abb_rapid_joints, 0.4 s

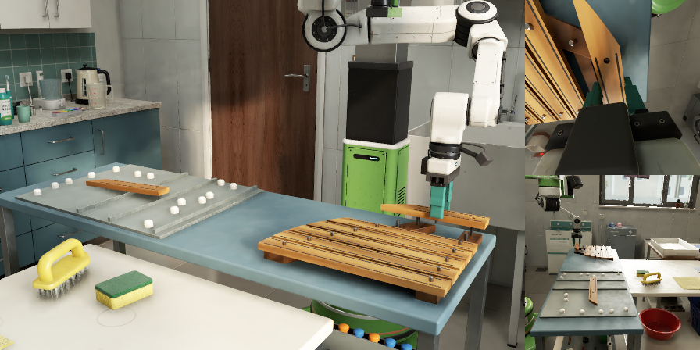R joints -117 95 122 106 -86 -58 101, 467 371 65, 0 0 -100, -100 0 0, 41. Torso joints 503. Base. Camera 1677 675 470, -81 -52 -27, -54 84 0
MoveAbsJ [-117.0,95.0,122.0,106.3,-85.6,-57.9,101.1], vmax, fine, tool0;
g_MoveTo 41.1;
Set_torso [503.1];
Set_base [0.0,0.0,0.0];

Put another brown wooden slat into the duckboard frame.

MoveAbsJ [-116.8,94.1,122.6,105.7,-84.8,-57.5,101.0], vmax, fine, tool0;
g_MoveTo 31.2;
